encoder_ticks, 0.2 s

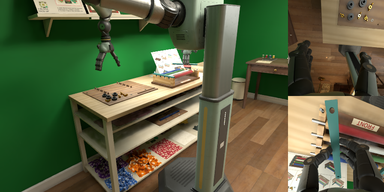R joints 73 70 -83 72 -79 -2 -19, 495 -567 165, 1 2 -100, -35 94 1, 16, tips 0 -18 145, 23 16 146, 0 16 147, -23 16 147. L joints 130 66 -133 122 -78 10 -130, 427 367 294, 0 0 -100, 0 -100 0, 126, tips 0 76 145, 23 -74 147, 0 -74 147, -23 -74 147. Torso joints 852. Base. Camera -590 982 503, 70 -62 -34, -67 -74 -5
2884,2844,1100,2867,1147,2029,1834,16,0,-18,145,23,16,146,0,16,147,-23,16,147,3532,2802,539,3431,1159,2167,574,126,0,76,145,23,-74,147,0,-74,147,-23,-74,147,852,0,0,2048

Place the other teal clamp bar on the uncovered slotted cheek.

2872,2850,1110,2839,1149,2030,1922,1,0,4,135,23,4,141,0,3,142,-23,4,142,3532,2802,539,3431,1159,2167,574,126,0,76,145,23,-74,147,0,-74,147,-23,-74,147,852,0,0,2048
